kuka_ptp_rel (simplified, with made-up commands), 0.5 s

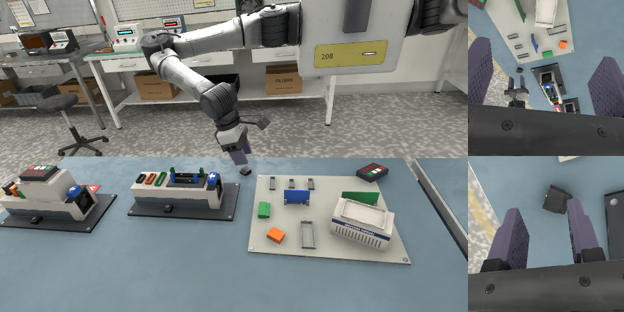R joints 82 77 -100 127 -93 63 -35, 379 -315 51, 3 27 -96, 99 -10 1, 40. L joints 114 16 -94 67 112 -97 117, 598 60 372, 3 -8 -100, 90 -43 6, 94. Torso joints 268. Base. Camera 959 -200 476, -79 -19 -58, -16 98 -11

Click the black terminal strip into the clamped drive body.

R: PTP_REL {A1 3.78, A2 -9.93, A3 -5.58, A4 5.42, A5 -18.35, A6 19.64, A7 -7.51}
